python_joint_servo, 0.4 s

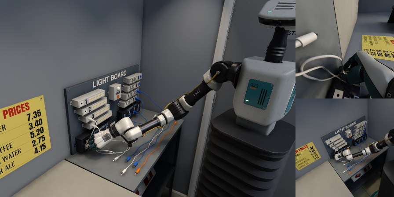R joints 3 36 69 1 -19 -20, 481 -609 43, 29 -71 -64, 94 33 5, 1, tips 16 35 125, 16 59 126, 7 44 75, -10 40 66, -21 39 60. Torso joints 457. Base. Camera 900 193 701, -66 -65 -38, -71 70 6
arm.servo_j([0.053, 0.637, 1.206, 0.022, -0.329, -0.353])
arm.gripper.move(0.001)
arm.move_thumb(0.016, 0.035, 0.125)
arm.move_index(0.016, 0.059, 0.126)
arm.move_middle(0.007, 0.044, 0.075)
arm.move_ring(-0.010, 0.040, 0.066)
arm.move_little(-0.021, 0.039, 0.060)
torso.move(0.457)
base.move(0.000, 0.000, 0.000)

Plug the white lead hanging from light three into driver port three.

arm.servo_j([0.063, 0.640, 1.187, 0.048, -0.318, -0.376])
arm.gripper.move(0.000)
arm.move_thumb(0.016, 0.047, 0.122)
arm.move_index(0.017, 0.049, 0.123)
arm.move_middle(0.007, 0.044, 0.070)
arm.move_ring(-0.010, 0.040, 0.064)
arm.move_little(-0.021, 0.039, 0.056)
